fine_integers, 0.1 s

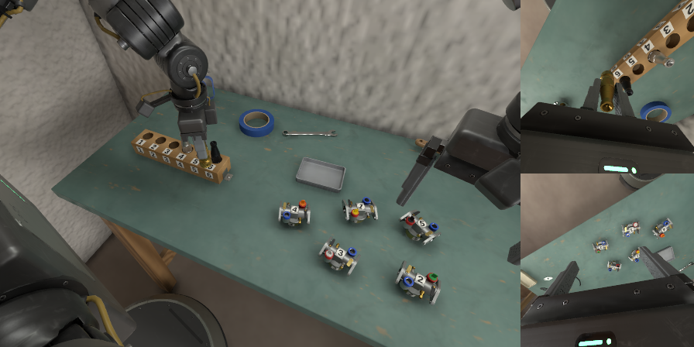R 441 -455 299, 0 0 -100, 0 100 0, 110. L 440 4 141, 1 0 -100, 70 71 0, 24. Camera 174 -379 572, 51 41 -76, 62 -78 -1
44110,-45452,29930,-12,-31413,-12,11000,44033,430,14087,11869,29007,-5,2428

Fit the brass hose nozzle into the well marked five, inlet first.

44108,-45451,29905,-11,-31414,-5,11000,44935,4855,13674,12082,28987,47,99
